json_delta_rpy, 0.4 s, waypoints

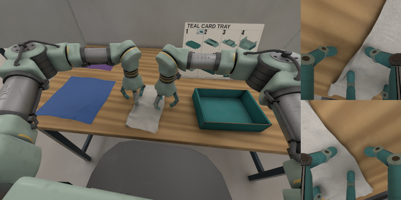R 484 4 825, 0 0 -100, -91 -42 0, 60, tips 0 -38 146, 33 19 146, -33 19 146. L 494 151 825, 0 0 -100, 81 -59 0, 61, tips 0 38 147, 34 -19 147, -33 -19 146. Base. Head 9 49. Camera 104 13 1278, 65 10 -75, 15 -99 0

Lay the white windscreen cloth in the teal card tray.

{"right": {"position": {"x": 0.1, "y": 0.7, "z": -12.0}, "rotation": {"roll": 0.0, "pitch": 0.0, "yaw": 0.3}, "grip": 0.43, "thumb": {"thumb_x": 0.0, "thumb_y": -0.3, "thumb_z": 0.1}, "index": {"index_x": 0.4, "index_y": 0.1, "index_z": 0.1}, "middle": {"middle_x": -0.4, "middle_y": 0.1, "middle_z": 0.1}}, "left": {"position": {"x": 0.0, "y": -0.3, "z": -12.6}, "rotation": {"roll": 0.0, "pitch": 0.0, "yaw": 0.2}, "thumb": {"thumb_x": 0.0, "thumb_y": 0.0, "thumb_z": 0.1}, "index": {"index_x": 0.0, "index_y": 0.4, "index_z": 0.1}, "middle": {"middle_x": -0.3, "middle_y": -0.2, "middle_z": 0.1}}, "base": {"forward": 0.0, "left": -0.1, "turn_left": 0.0}, "head": {"pan": 0.2, "tilt": 0.0}}
